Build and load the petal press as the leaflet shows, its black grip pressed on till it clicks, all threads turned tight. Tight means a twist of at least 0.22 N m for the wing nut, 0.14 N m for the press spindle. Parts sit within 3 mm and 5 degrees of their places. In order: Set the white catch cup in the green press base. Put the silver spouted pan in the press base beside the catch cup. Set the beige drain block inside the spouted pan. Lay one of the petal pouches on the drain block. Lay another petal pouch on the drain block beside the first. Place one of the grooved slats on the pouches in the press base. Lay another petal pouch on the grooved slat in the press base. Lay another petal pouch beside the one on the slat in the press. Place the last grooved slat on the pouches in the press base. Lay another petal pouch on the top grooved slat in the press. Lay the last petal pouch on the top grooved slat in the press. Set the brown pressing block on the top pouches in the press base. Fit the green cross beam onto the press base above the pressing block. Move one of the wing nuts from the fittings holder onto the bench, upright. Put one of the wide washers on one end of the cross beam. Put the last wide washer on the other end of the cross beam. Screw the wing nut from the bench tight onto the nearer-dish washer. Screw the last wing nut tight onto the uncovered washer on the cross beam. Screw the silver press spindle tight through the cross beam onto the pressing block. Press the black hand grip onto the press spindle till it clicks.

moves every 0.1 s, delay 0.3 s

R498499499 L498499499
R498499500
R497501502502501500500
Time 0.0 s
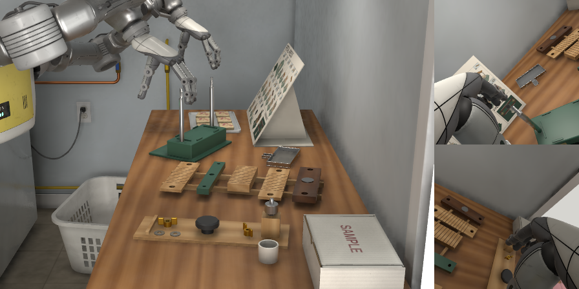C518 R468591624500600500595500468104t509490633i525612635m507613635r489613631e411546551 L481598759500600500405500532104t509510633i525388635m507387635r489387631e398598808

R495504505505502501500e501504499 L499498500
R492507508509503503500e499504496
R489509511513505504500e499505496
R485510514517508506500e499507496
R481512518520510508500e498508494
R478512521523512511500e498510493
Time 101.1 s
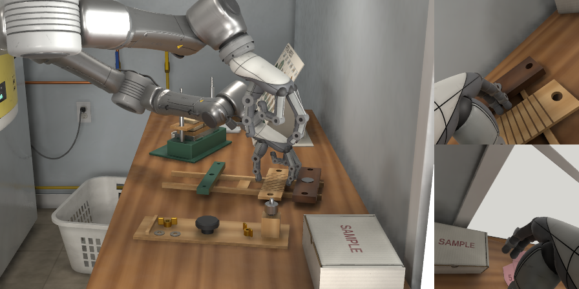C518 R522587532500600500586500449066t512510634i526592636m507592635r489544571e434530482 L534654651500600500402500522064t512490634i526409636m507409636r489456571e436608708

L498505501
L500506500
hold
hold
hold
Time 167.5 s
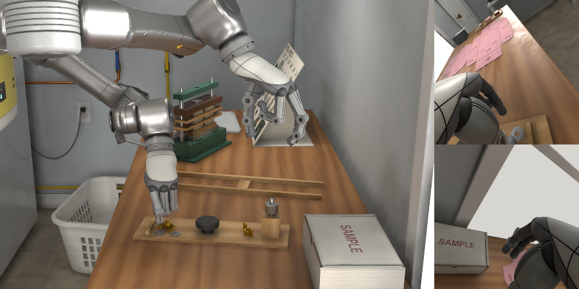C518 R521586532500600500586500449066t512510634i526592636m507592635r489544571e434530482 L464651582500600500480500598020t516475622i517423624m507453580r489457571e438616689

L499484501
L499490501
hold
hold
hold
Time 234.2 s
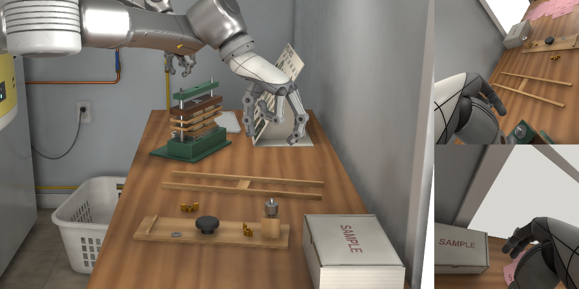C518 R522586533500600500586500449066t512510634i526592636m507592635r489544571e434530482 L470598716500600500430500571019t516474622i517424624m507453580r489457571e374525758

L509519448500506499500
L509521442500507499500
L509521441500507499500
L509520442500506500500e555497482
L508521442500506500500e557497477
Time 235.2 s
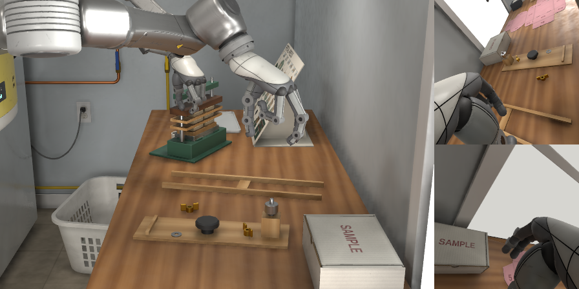C518 R521586533500600500586500449066t512510634i526592636m507592635r489544571e434530482 L478617668500600500445500583019t516474623i517424624m507453580r489457571e418524743

L502519441499504500500
L500518441500504500500
L498518440500503499500
L496517440500502499500
L493516440e530498429
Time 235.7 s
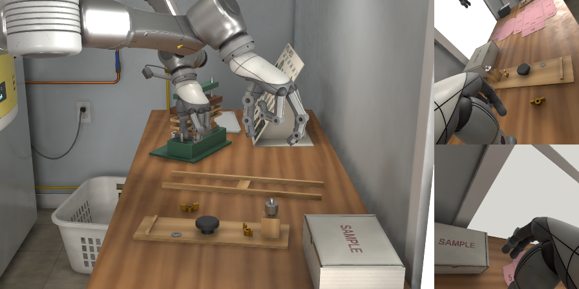C518 R522586533500600500586500449066t512510634i526592636m507592635r489544571e434530482 L481626641499600500451500587019t516474623i517424624m507453580r489457571e439522724

L492515441499501499500e524504435
L491516443e519510439
L490516442e515514441
L490518443e511517442
L490518446e508520447
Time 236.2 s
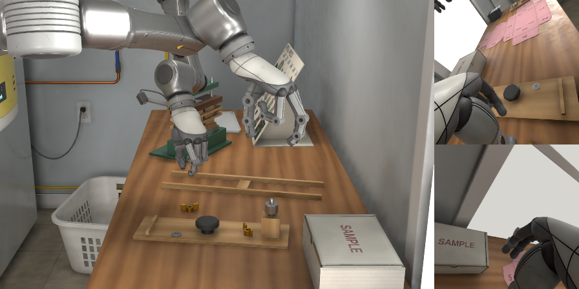C518 R521587532500600500586500449066t512510634i526592636m507592635r489544571e434530482 L479635611499600500455499589019t516474623i517424624m507453580r489457571e456519688

L491520452500500499500e506523456
L494520470
L497519487
L499512498
hold
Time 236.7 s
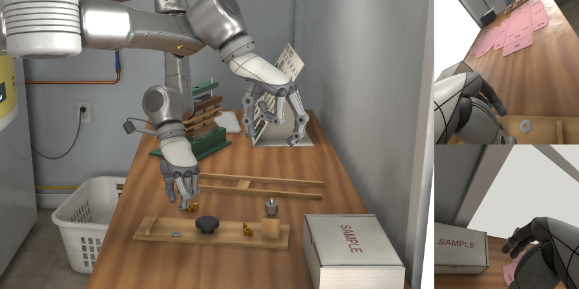C518 R521586532500600500586500449066t512510634i526592636m507592635r489544571e434530482 L474646580499600501455499589019t516474623i517424624m507453580r489457571e462528656

L499499501
hold
hold
hold
L500499503
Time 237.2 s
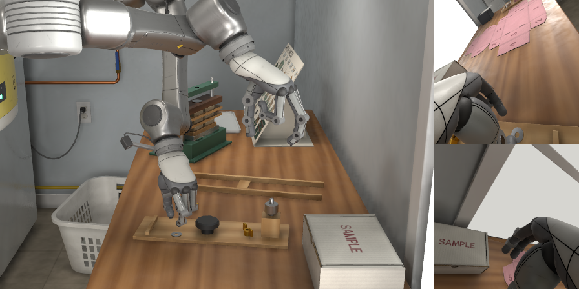C518 R522586532500600500586500449066t512510634i526592636m507592635r489544571e434530482 L474651579500600500455500589019t516474623i517424624m507453580r489457571e462532656

hold
hold
hold
L499505501
L499511501
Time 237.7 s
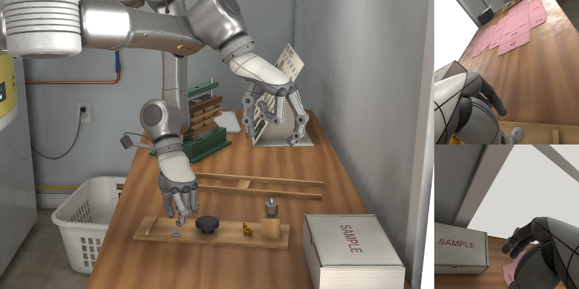C518 R522586532500600500586500449066t512510634i526592636m507592635r489544571e434530482 L474651579500600500455500589019t516474623i517424624m507453580r489457571e463532656

L499516502
L499516501
L499514501
L498510501
L498505501
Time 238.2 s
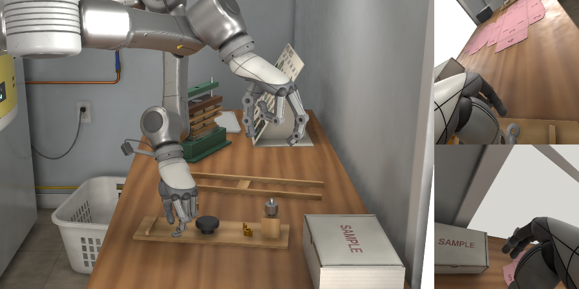C518 R522586532500600500586500449066t512510634i526592636m507592635r489544571e434530482 L474656579500600500455500589019t516474623i517424624m507453580r489457571e463536656

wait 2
L499501501
Lt500498500i500501500
L499500501t501495500i501505500
hold
Lt501495500
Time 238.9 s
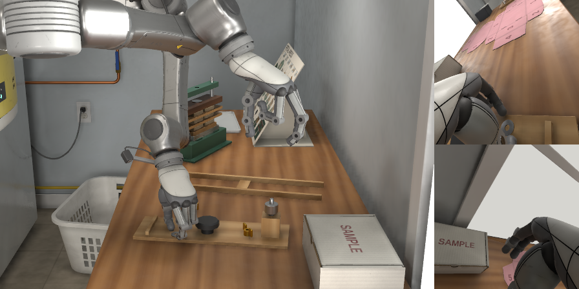C518 R521586532500600500586500449066t512510634i526592636m507592635r489544571e434530482 L474659579500600500455500589019t516474622i517424623m507453580r489457571e464540656

L498499502t501495500i500504500
L498499502t501495500i500504500
Lt501495500i500504501
Lt501495500i501504500
Lt501495500i501505500
